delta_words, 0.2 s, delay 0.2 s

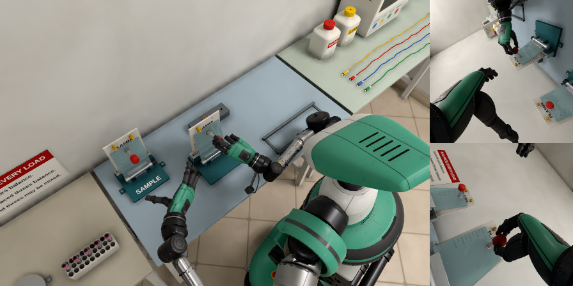R -12 1012 636, -61 26 75, -57 -80 -18, 21, tips 15 30 124, 25 65 125, 7 67 125, -10 42 56, -22 41 51. L -161 874 409, -60 25 76, -78 -1 -62, 96, tips 15 27 114, 21 -121 115, 4 -122 115, -13 -122 112, -28 -117 92. Base. Camera 1201, -2 85 53, 100 3 0

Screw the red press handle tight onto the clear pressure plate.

R left 1 near 2 tipnear 28 cw 13 tipleft 37 close 15t503521492i498489497m499489496r500500500l501499500 L right 0t500501499i500500500m500500500r500500500l500498499 B500500500
